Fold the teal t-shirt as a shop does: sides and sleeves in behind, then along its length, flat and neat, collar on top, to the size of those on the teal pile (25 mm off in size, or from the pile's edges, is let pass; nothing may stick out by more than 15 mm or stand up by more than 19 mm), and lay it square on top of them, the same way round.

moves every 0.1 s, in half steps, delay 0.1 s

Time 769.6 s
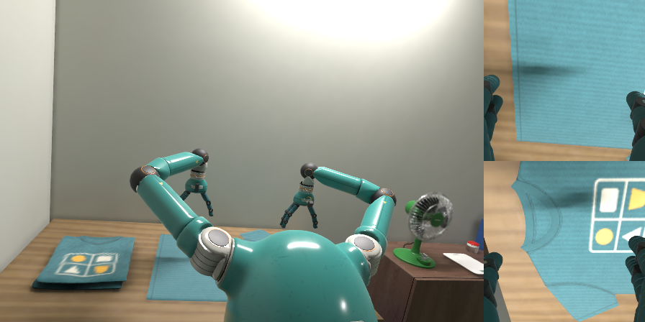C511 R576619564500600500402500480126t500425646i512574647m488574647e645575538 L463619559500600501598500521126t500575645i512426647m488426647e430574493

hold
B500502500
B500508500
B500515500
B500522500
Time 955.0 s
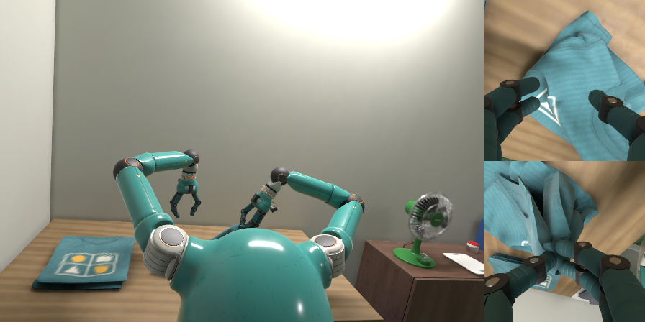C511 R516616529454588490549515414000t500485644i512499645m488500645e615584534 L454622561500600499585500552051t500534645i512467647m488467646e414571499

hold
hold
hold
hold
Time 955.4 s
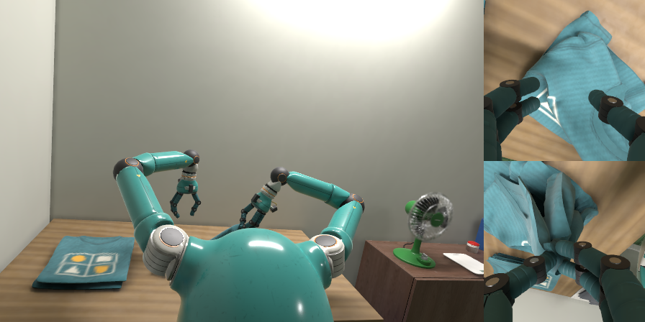C511 R516616529454588490549515414000t500485644i512499645m488500645e615584534 L454622561500600499585500552051t500534645i512467647m488467646e414571499

hold
hold
hold
hold
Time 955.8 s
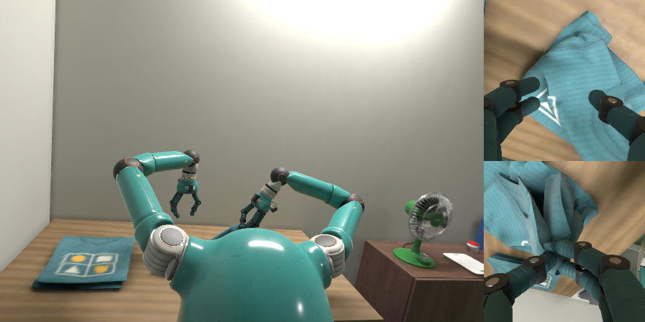C511 R516616529454588490549515414000t500485644i512499645m488500645e615584534 L454622561500600499585500552051t500534645i512467647m488467646e414571499

hold
hold
hold
hold
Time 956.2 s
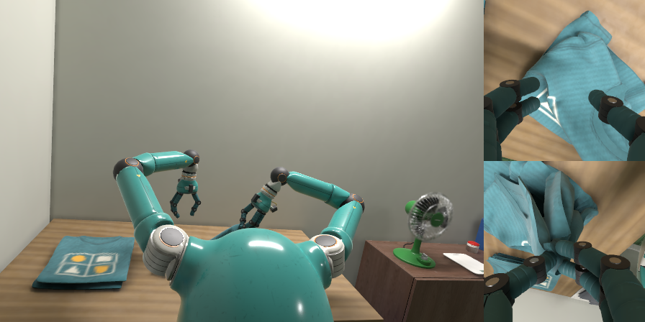C511 R516616529454588490549515414000t500485644i512499645m488500645e615584534 L454622561500600499585500552051t500534645i512467647m488467646e414571499

hold
hold
hold
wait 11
R503500499 L521500508500504500500
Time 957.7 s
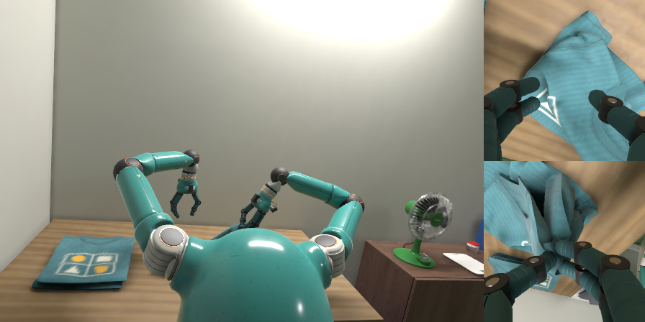C511 R516616529454588490549515414000t500485644i512499645m488500645e615584534 L454622561500600499585500552051t500534645i512467647m488467646e414571499

R504500498 L544498516500510500500
R506498497 L559500523500512500500
R506498497 L562500525500512500500
R506500497 L565502524500514500500
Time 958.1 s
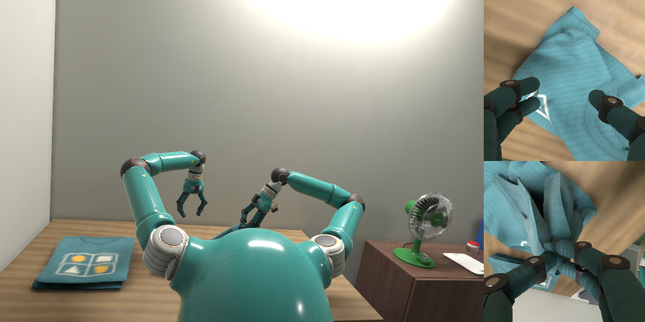C511 R517616529454588490549515414000t500485644i512499645m488500645e616584534 L464622565500600499589500546051t500534645i512467647m488467646e423571505

R506500497 L570504523503516499500
R508498495499500502500 L573506522503516499500
R508498495 L573508522500516500500
R508500495 L574512520500518500500
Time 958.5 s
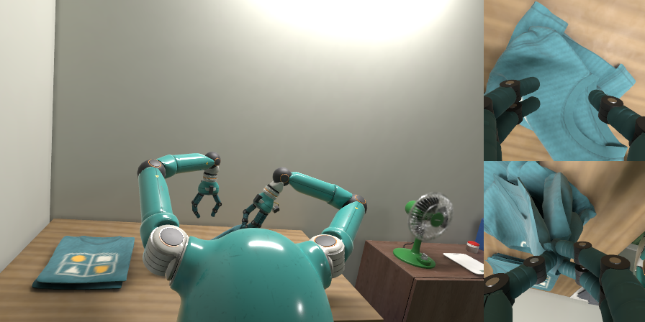C511 R518615528454588490549515414000t500485644i512499645m488500645e618584533 L479623570500600500593500536051t500534645i512467647m488467646e436573512

R508500495 L573516518500520500500
R508500495501500503500 L568518514501520498500e558508520
R509500496e514494488 L566520511501520498500
R510498494 L565524508503520499500
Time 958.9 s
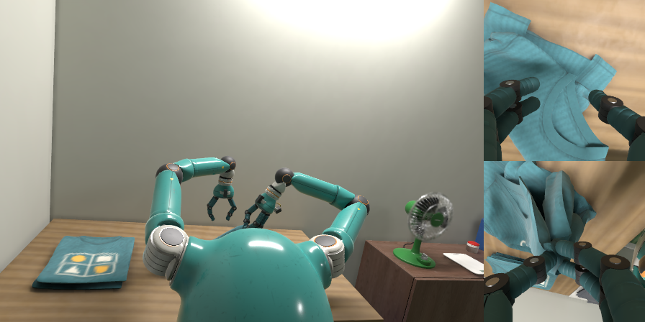C511 R520616527453588490549516414000t500485644i512499645m488500645e620584532 L493626573500600499597500523051t500534645i512467647m488467646e446574516

R509498493 L562528504503520499500
R508500495 L556530500500518500500
R508500495 L550532497500518500500
R508498495 L545534494500518500500
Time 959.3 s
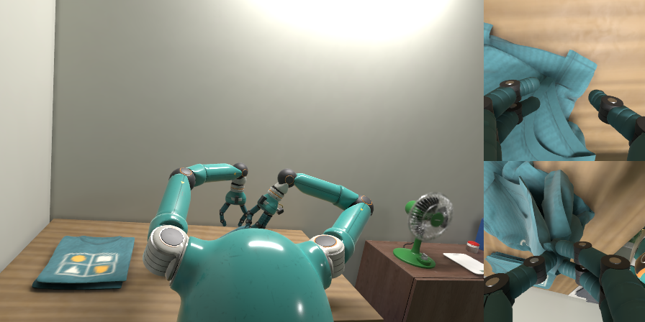C511 R522615526453587490549516414000t500485644i512499645m488500645e622583530 L507632574500600500600500508051t500534645i512467647m488467646e456578519

R508498495499500502500 L540534491501518498500
R508500495 L535534488501518498500
R508500495 L530534488500516500500
R506500497 L527534486500514500500
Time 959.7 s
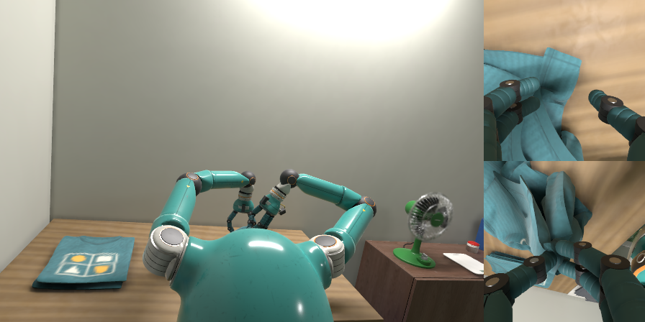C511 R523615525452587489549516414000t500485644i512499645m488500645e624583528 L516640572500600500600500494051t500534645i512467647m488467646e462582520

R506500497 L523532485500512500500
R505498496 L517530487500512500500
R504498498501500503500 L514526488501510498500
L510514492501506498500
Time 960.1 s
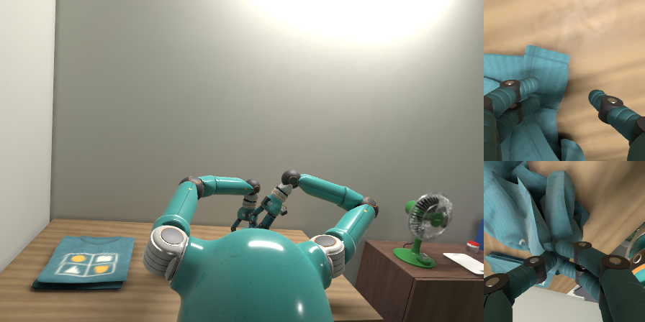C511 R525615524452587489549516414000t500485644i512499645m488500645e626583527 L521647569500600500599500483051t500534645i512467647m488467646e463586521

L502504497
hold
hold
hold
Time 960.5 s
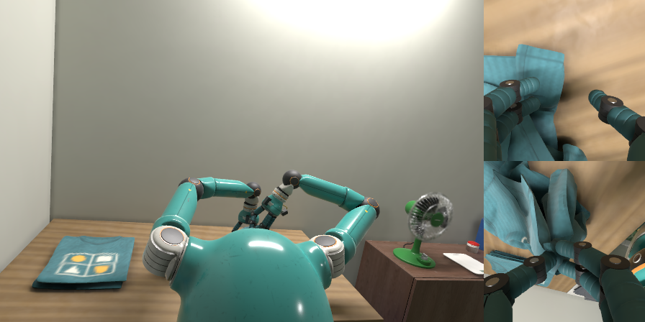C511 R525615524451587490548517414000t500485644i512499645m488500645e626584527 L522649568500600500598500482051t500534645i512467647m488467646e463586521

hold
hold
hold
hold
hold
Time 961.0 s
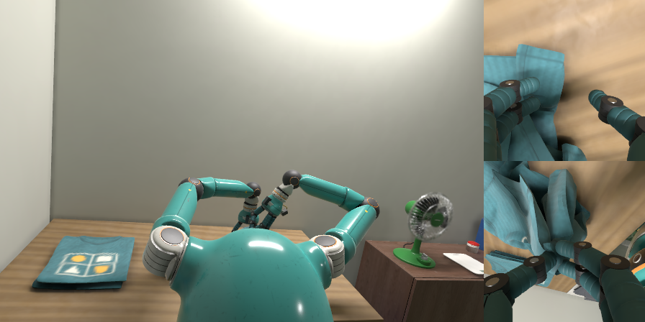C511 R525615524451587490548517414000t500485644i512499645m488500645e626583527 L522649568500600500598500482051t500534645i512467647m488467646e463586521

hold
L500502500
L500510500
L500522500
L500532500
L500538500
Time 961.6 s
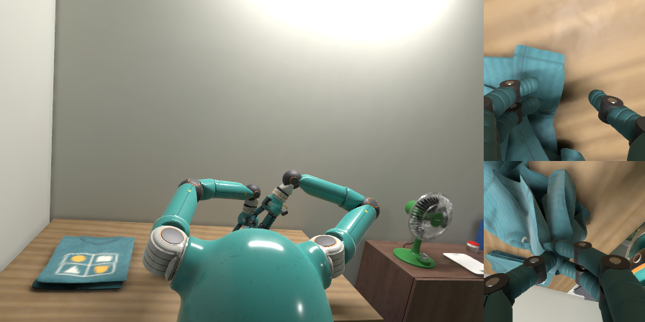C511 R525615524451587490548517414000t500485644i512499645m488500645e626583527 L522652568501600500598500482051t500534645i512467647m488467646e463587522

L500538500
L500536500499498502500
L500532500
L500526500
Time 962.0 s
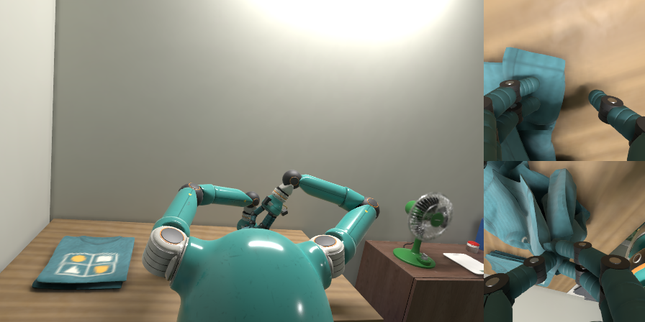C511 R525615524451587490548517414000t500485644i512499645m488500645e626583527 L522660568500600500598500482051t500534645i512467647m488467646e463592523

L498516499
hold
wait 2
L502500501
L502502501
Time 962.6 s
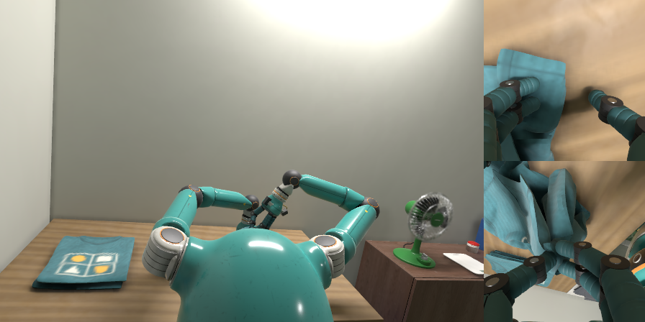C511 R525615524451587490548517414000t500485644i512499645m488500645e626583527 L522663568500600500598500483051t500534645i512467647m488467646e464594523

L500504500
L500506500
L500506500
L500506500
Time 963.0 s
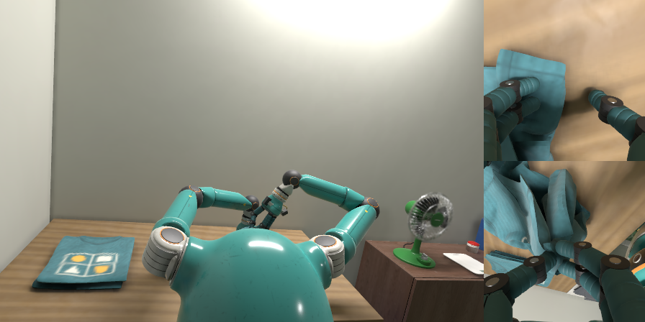C511 R525615524451587490548517414000t500485644i512499645m488500645e626583527 L522664568500600500598500483051t500534645i512467647m488467646e464594523

L500506500
L501506498
L501506498
hold
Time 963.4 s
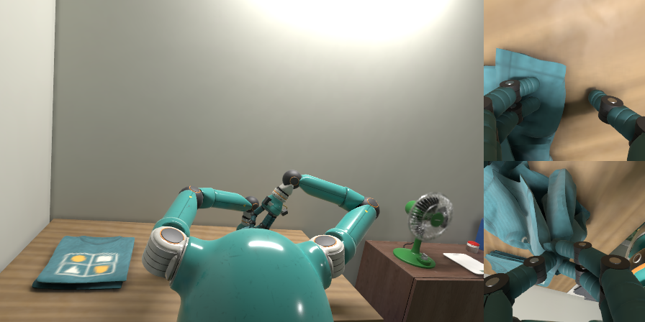C511 R525615524451587490548517414000t500485644i512499645m488500645e626583527 L522664568500600500598500483051t500534645i512467646m488467646e464594523

L500506500i500501500
Lm500501500
hold
hold
Lt500495500i500505500m500505500
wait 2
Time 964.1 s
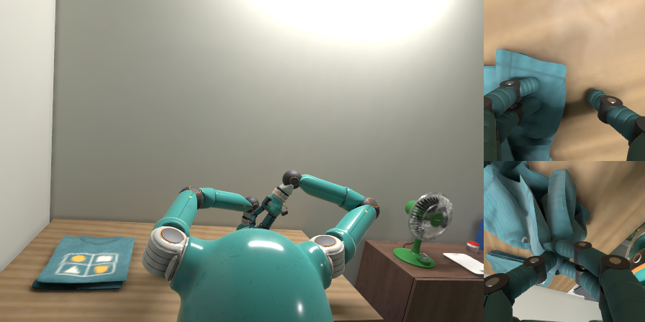C511 R525615524451587490548517414000t500485644i512499645m488500645e626584527 L522665568499600500598501483045t500531645i512469646m488469646e464595523

Lt500495500i500504500m500505500
Lt500495500i500504500
Lt500495500m500505500
Lt500495500i500504500
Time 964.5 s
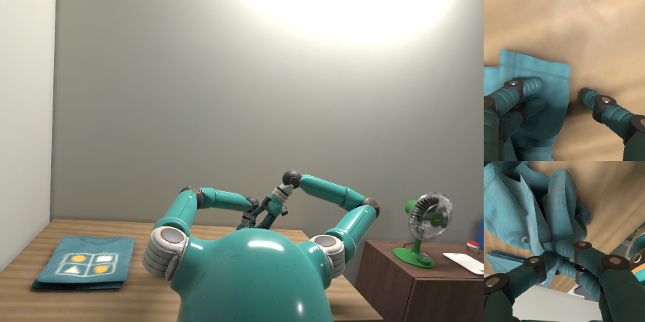C511 R525615524451587490548517414000t500485644i512499645m488500645e626584527 L522665568499600500598501483038t500526645i512471646m488472646e464595523

Lt500495500m500504500
Lt500495500i500504500m500504500
Lt500495500m500504500
Lt500495500i500504501m500504500
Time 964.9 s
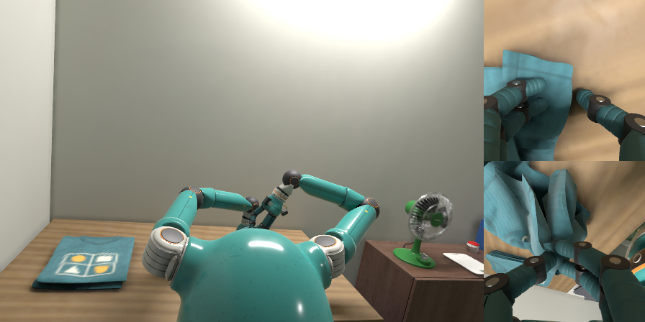C511 R525615524451587490548517414000t500485644i512499645m488500645e626583527 L522665568499600500598501483028t500520645i512475646m488475646e464595523

Lt500495500m500504500
Lt500495500i500504500m500504500
Lt500495500i500504500m500504500
Lt500496500i500505500m500504500
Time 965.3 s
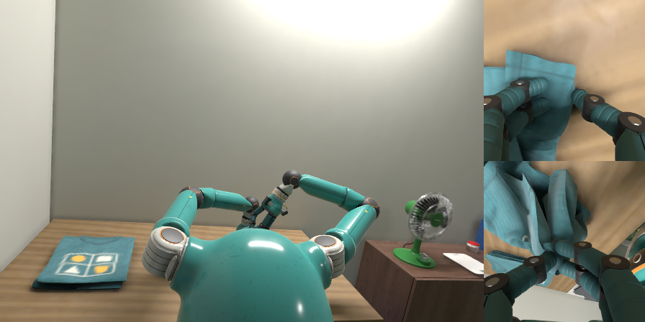C511 R525615524451587490548517414000t500485644i512499645m488500645e626583527 L522665568499600500598501483019t500514645i512478646m488479646e464595523

Lt500495500m500504500
Lt500495500i500504500m500504500
L501506498i500504500m500504500
Lt500495500m500504500
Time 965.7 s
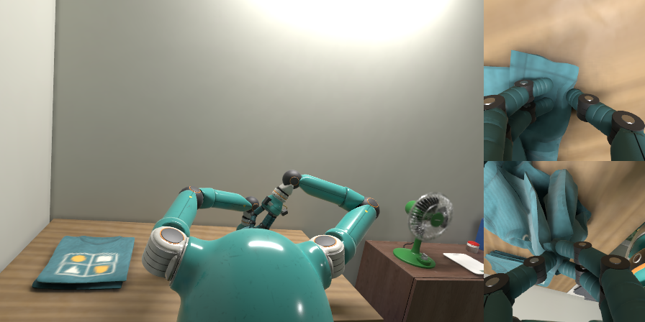C511 R525615524451587490548517414000t500485644i512499645m488500645e626583527 L522665568499600500598501483011t500509646i512481646m488482646e464595523

Lt500495500i500504501m500505500
Lt500495500
Lt500495500i500504500m500505500
Lt500495500i500505500m500505500
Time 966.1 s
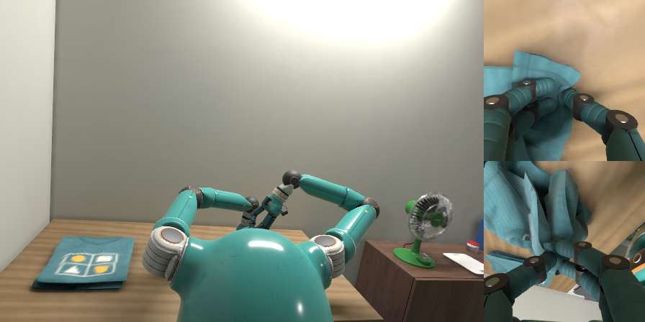C511 R525615524451587490548517414000t500485644i512499645m488500645e626583527 L522665568499600500598501483004t500505646i512483647m488485647e464594523

Li500506500m500505500
L501506498t500497499m500506500
Li500506500m500507500
Li500506499m500507499
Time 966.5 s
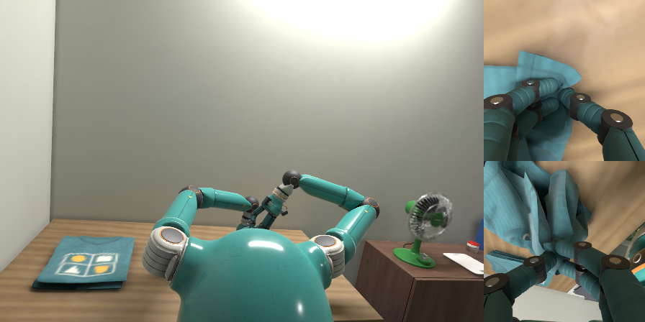C511 R525615524451587490548517414000t500485644i512499645m488500645e626583527 L522664568499600500598501483000t500503646i512486647m488488648e464594523

L503506499i500506499m500508499
Li500506499m500502499
Li500506500
L501506498i500506500
Lt500491495i500507497m500509497
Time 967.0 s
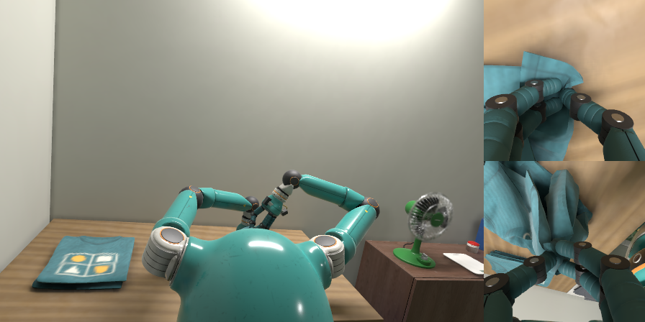C511 R525615524451587490548517414000t500485644i512499645m488500645e626583527 L522664568499600500598501483000t500504646i512490648m488491647e464594523

Lt500483491i500513494m500515494
Lt500477486i500518491m500520491
Li500518491m500516492
hold
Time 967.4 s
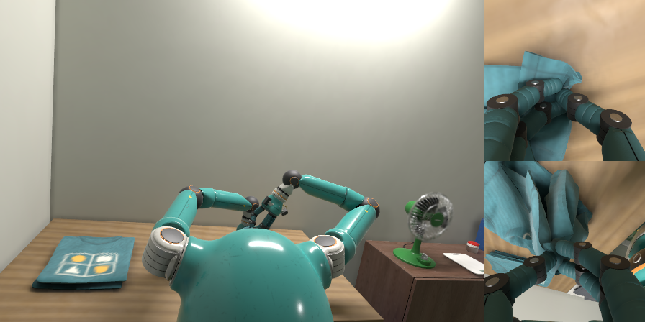C511 R525615524451587490548517414000t500485644i512499645m488500645e626583527 L522664568500600500598500483000t500497643i512494646m488499644e464594523

hold
Lt500484490i500511494
L500504500
L500506500
hold
hold
L498506499
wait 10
L498508499
hold
L498506499
hold
hold
hold
L499496502
L499492502
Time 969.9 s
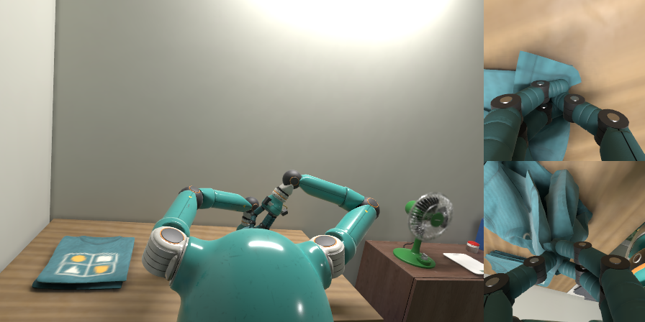C511 R525615524451587490548517414000t500485644i512499645m488500645e626584527 L522665568500600500598500483000t500496643i512496644m488499644e464595523

L499486502
L498480503
L500476504
L500474504
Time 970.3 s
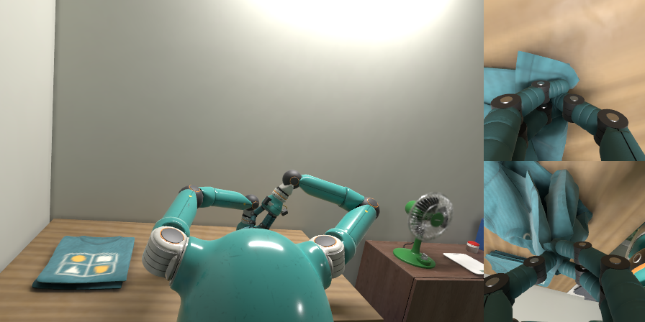C511 R525615524451587490548517414000t500485644i512499645m488500645e626583527 L522661568500600500598500483000t500495642i512497644m488499644e464593523

L500474504
L498478503
L499480502
L499484502
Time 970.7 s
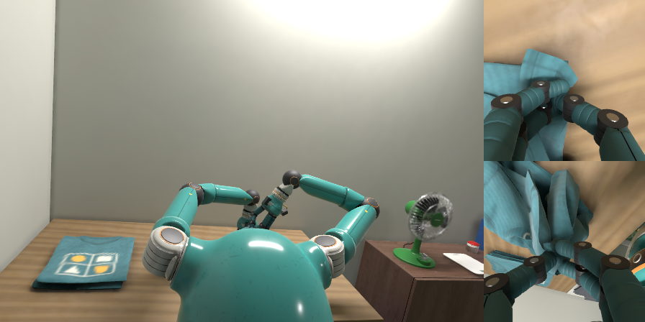C511 R525615524451587490548517414000t500485644i512499645m488500645e626583527 L521656569500600500598500483000t500495642i512497644m488499644e464590522

hold
L500498500
hold
hold
hold
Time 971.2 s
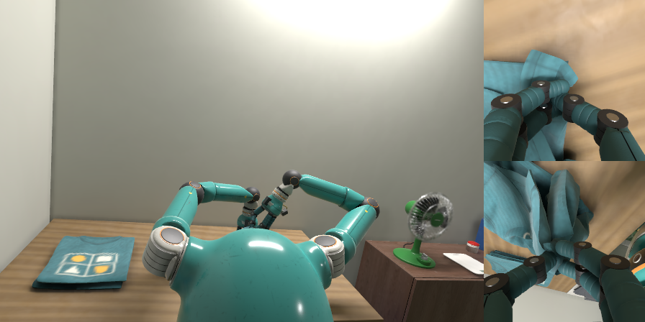C511 R525615524451587490548517414000t500485644i512499645m488500645e626583527 L521654569500600500598500483000t500495642i512497644m488499644e464590522

R503492499503502499500 L499494506503500499500
R503486499 L497486512
R503484499504502498500 L496480514504498500500
R504484500505502499500 L498478515506496501500
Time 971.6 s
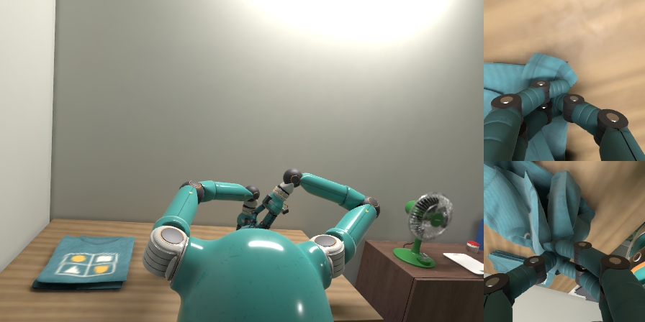C511 R525613523452587492547518414000t500485644i512499645m488500645e626582526 L521652571500600502599501483000t500495642i512497644m488499644e464589522

R506480501 L497476517506496501500
R506480501504500500500 L497476517504496500500
R505480503505502499500 L494476518504494500500
R506478501505502499500 L494476518506494501500
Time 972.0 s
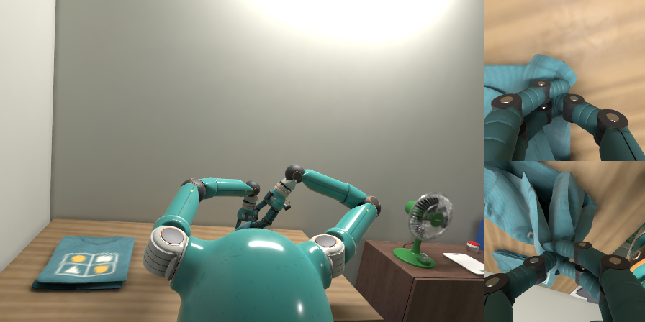C511 R527608524452588496547521414000t500485644i512499645m488500645e626581525 L520647575499600506599501487000t500495642i512497644m488499644e465586521

R508476502505502499500 L494472518506494501500
R510478503505502499500 L496472519506494501500
R510478503507502500500 L496470519509492501500
R511476502508502498500 L494470518509492501500
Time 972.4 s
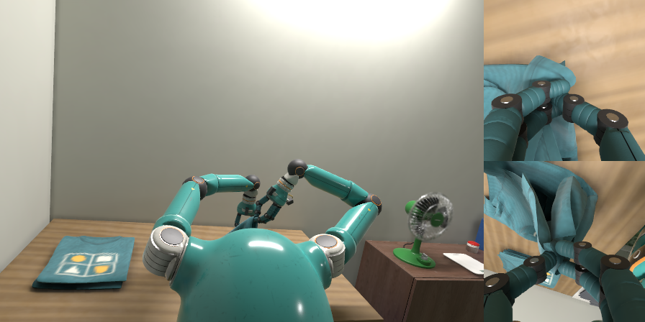C511 R528604524453588500546524414000t500485644i512499645m488500645e626579525 L519641579498599510600503491000t500495642i512497644m488499644e467584521

R511474502508502498500 L493468519507490500500
R510474503507502500500 L493468519507490500500
R511474504507502500500 L493466519509490501500
R514474504508502498500e504486489 L493464519509490501500
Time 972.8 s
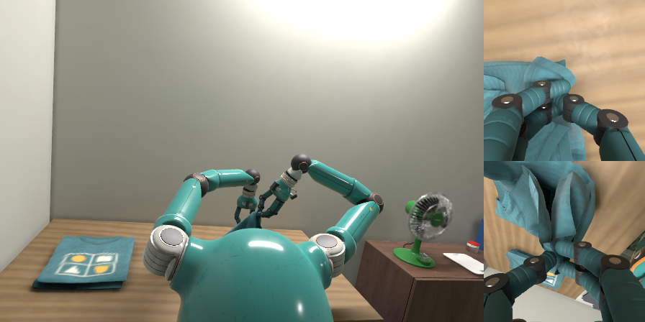C511 R531598525454588506545529415000t500485644i512499645m488500645e627577523 L518634583497599516600503499000t500495642i512498644m488499644e467581520

R514474504508502498500e505484487 L492466518509490501500
R513474505508504498500 L492464518509488501500
R515474506508504498500 L492462518510488499500
R518472506508502498500 L490464517510488499500
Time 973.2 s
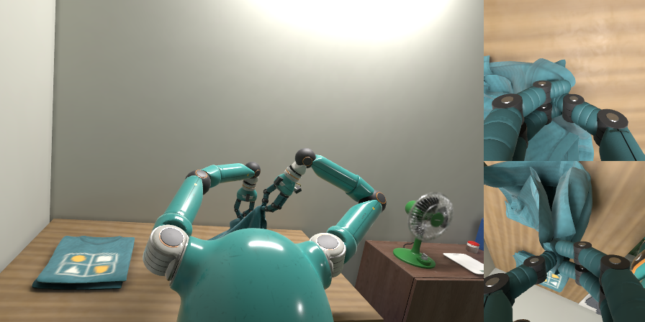C511 R534593526455589512543533416000t500485644i512499645m488500645e627574521 L516626587496597522600503508000t500495642i512498643m488499644e469578519

R517472507510504499500 L488462516512486500500
R517472510510504499500 L485460514512486500500
R521472512510504499500 L479458513513484498500
R521472515510504499500 L472458512514484496500
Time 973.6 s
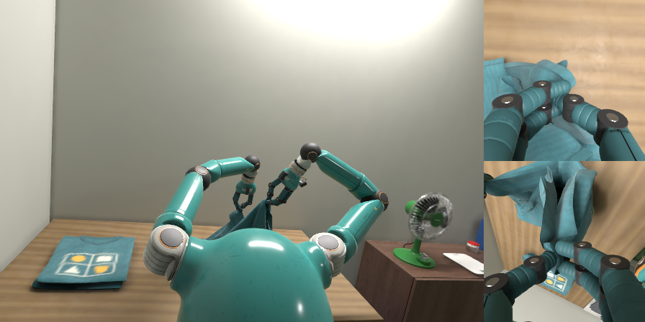C511 R538586528457588519542539418000t500485644i512499645m488500645e628572519 L513617591494595530598501518000t500495642i512498643m488499644e469574517

R523472520510506499500 L468458511514482496500
R524472523510506499500 L464456509514480496500
R526472527511504497500 L459454506513480494500
R525472529511506497500 L455456506513480494500
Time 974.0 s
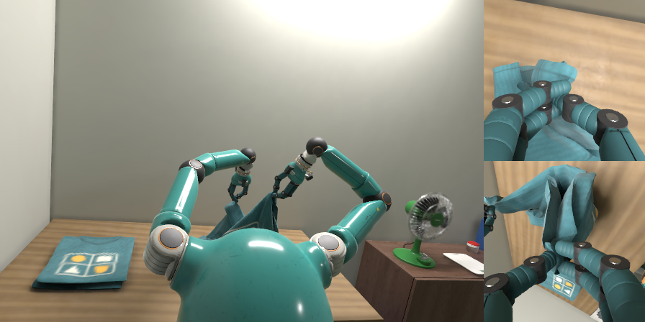C511 R544579534459586529539545420000t500485644i512499645m488500645e630572517 L504606593492591540594494533000t500495642i512498643m488499644e461567514

R526472531511506497500 L450456506515480495500
R526472534512506500500 L449456505516480493500
R526472534512506500500 L448456502515478490500t500505501i500497502m500500501e456472476
R525472536513506498500e505496491 L446456501515478490500
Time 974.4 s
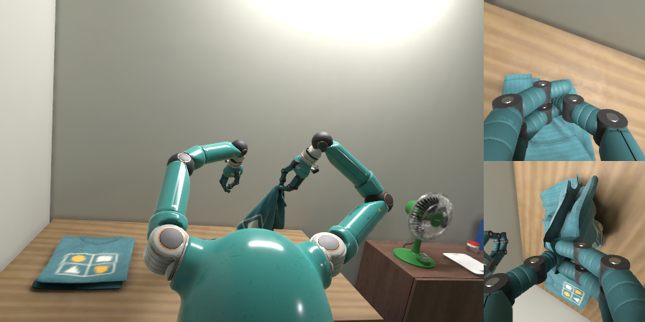C511 R550573541461584537536551422000t500485644i512499645m488500645e631572516 L493596595490587549587484547000t500495642i512498643m488499644e451561510

R524472538513506498500e504496493 L445458503515480490500
R524474538512508500500e504496493 L445458503515480490500t500498498i500501499m500504498
R522476538512508500500 L447460504515480490500t500500499i500498500m500501499
R521476540512506500500 L450460503515480490500t500504501i500495502m500498501
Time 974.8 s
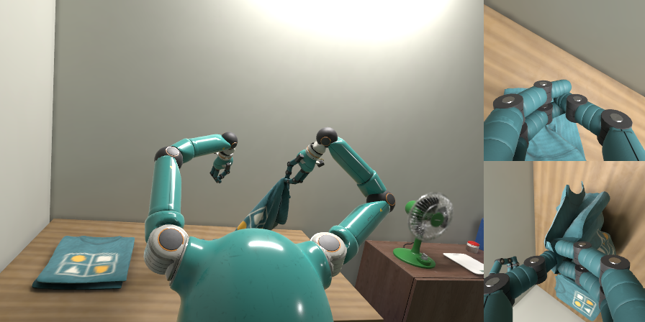C511 R556567550464581547532558425000t500485644i512499645m488500645e632571514 L481587596489581557577471557000t500498642i512499643m488499644e442557505

R518478541512506500500 L450462503515480490500t500506502i500493503m500496502
R516478540512508500500 L452462502513482489500t500506502i500493503
R517478542512508500500 L451462501513482489500i500493503
R515480546513506501500 L448462502514482488500i500492503m500496502
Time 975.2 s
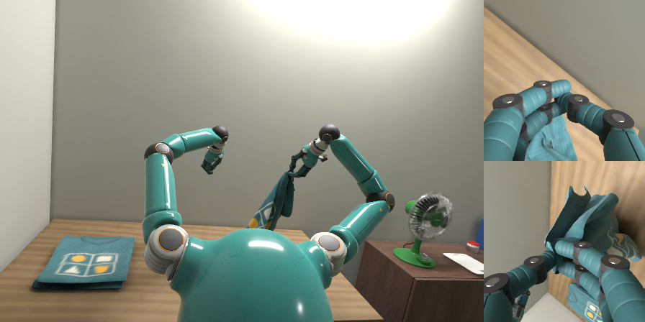C511 R560562559467577555528564428000t500485644i512499645m488500645e631571515 L470578596487576564565458563000t500499642i512498644m488499645e435555501

R514480552512506503500 L448464502514482488500t500506502
R511480555512508503500 L449464500514484488500m500495502
R510480557513508501500 L447464499514484488500t500507502i500491503
R510482557513508501500 L446466501515484486500t500507502
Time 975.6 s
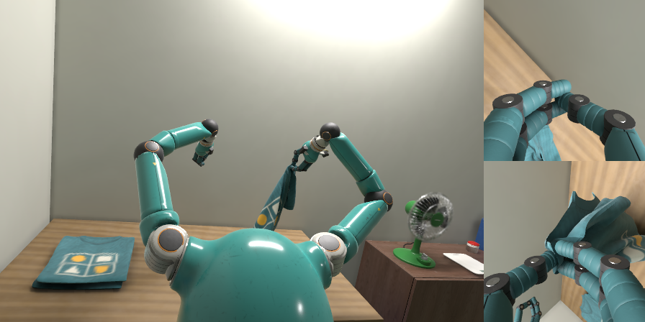C511 R562559570469572562525570432000t500485644i512499645m488499645e630571516 L460571597486571569554447565000t500499642i512498644m488499645e430554498

R509482559511508502500 L447468499514484485500m500494502
R508482558511508502500e489494507 L449470500513484487500t500508501i500490503
R508482558512506503500 L451470501513486487500t500508502m500493503
R506484557512506503500 L453470500513486487500t500508502i500489504m500493503e476510490
